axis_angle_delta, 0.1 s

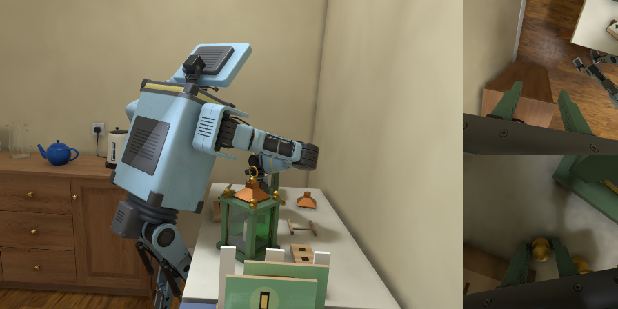R 379 -137 15, 0 0 -100, 100 -2 0, 35. L 469 401 390, 0 0 -100, -70 -72 0, 55. Base. Camera -795 -1133 622, 69 69 -24, 71 -70 5

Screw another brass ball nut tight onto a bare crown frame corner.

right position: 0.0 0.0 0.0; gripper: 0.0
left position: 0.0 0.0 0.0
base: 0.0 0.0 0.0
